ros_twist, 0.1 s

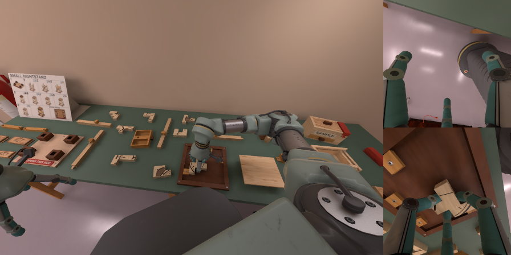R 388 -193 37, 0 5 -100, -1 100 5, 32, tips 0 -21 146, 24 14 148, -20 12 148. L 403 349 171, 1 0 -100, 25 -97 0, 142, tips 0 82 147, 71 -41 147, -71 -41 147. Base. Camera 101 -31 606, 66 -28 -70, -39 -92 0

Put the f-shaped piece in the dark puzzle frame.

right_twist: {linear: {x: 0.005, y: 0.001, z: -0.020}, angular: {x: 0.00, y: 0.00, z: 0.00}}
right_gripper: {position: 0.018}
right_thumb: {thumb_x: 0.000, thumb_y: 0.000, thumb_z: 0.000}
right_index: {index_x: 0.000, index_y: 0.000, index_z: 0.000}
right_middle: {middle_x: 0.000, middle_y: 0.000, middle_z: 0.000}
left_twist: {linear: {x: 0.000, y: 0.000, z: 0.000}, angular: {x: 0.00, y: 0.00, z: 0.00}}
left_gripper: {position: 0.142}
left_thumb: {thumb_x: 0.000, thumb_y: 0.000, thumb_z: 0.000}
left_index: {index_x: 0.000, index_y: 0.000, index_z: 0.000}
left_middle: {middle_x: 0.000, middle_y: 0.000, middle_z: 0.000}
cmd_vel: {linear: {x: 0.000, y: 0.000}, angular: {z: 0.00}}
